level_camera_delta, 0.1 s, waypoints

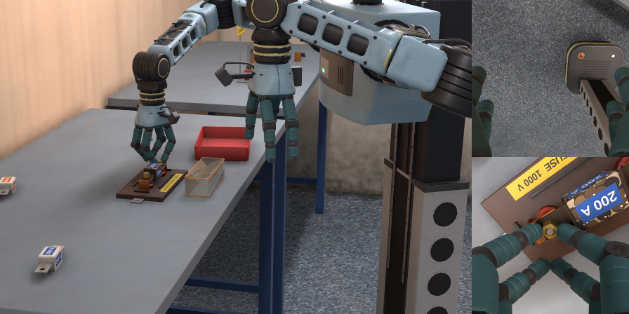R -195 564 1795, 0 100 0, -71 0 -70, 11, tips 19 -14 130, 19 13 131, -19 7 129, -19 -8 129. L 58 360 1233, 0 100 0, -24 0 97, 112, tips 19 66 131, 19 -66 131, -19 -66 131, -19 66 131. Base. Camera 1466, 0 30 95, 100 0 0

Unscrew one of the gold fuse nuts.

R513501506500584499502t500500500i500501500m500501500r500499500 L500500500500500500500 B500500500
